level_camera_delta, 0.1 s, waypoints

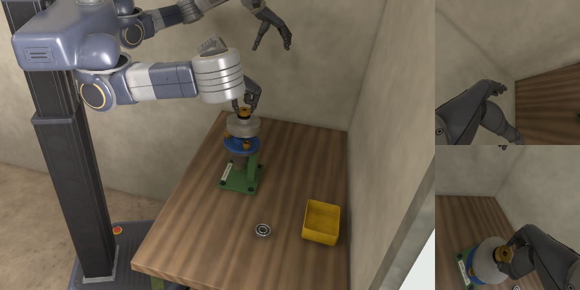R 100 540 952, 0 100 0, 97 0 26, 19, tips 17 22 124, 15 67 125, 6 45 63, -10 42 56, -22 41 51. L 197 414 1177, 0 100 0, -99 0 -12, 96, tips 15 12 123, 21 -106 124, 4 -106 125, -13 -107 122, -28 -104 102. Base. Camera 821, 1 58 81, 100 -2 0

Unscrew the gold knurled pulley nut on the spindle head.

R499500499501463500485t498534488i506468486m500500500r500501500l500500500 L499499500500500499500 B500500500
